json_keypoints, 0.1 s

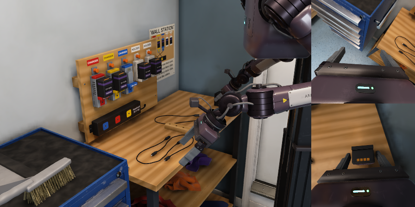R 158 -613 51, 54 -40 -74, -60 -80 0, 78. L 367 306 224, 65 -1 -76, 1 -100 1, 110. Base. Camera 363 1141 719, 10 -92 -37, -100 -9 -3
{"right": {"points": [93.3, -565.4, 140.3, 186.8, -574.0, 51.0, 128.3, -652.4, 50.9]}, "left": {"points": [289.1, 307.1, 315.9, 367.0, 241.3, 225.2, 366.4, 371.3, 223.5]}, "base": [0.0, 0.0, 0.000]}

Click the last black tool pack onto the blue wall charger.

{"right": {"points": [94.7, -566.6, 138.3, 188.1, -575.3, 48.8, 129.5, -653.7, 48.8]}, "left": {"points": [288.8, 307.3, 316.2, 366.8, 241.7, 225.4, 366.0, 371.6, 223.8]}}
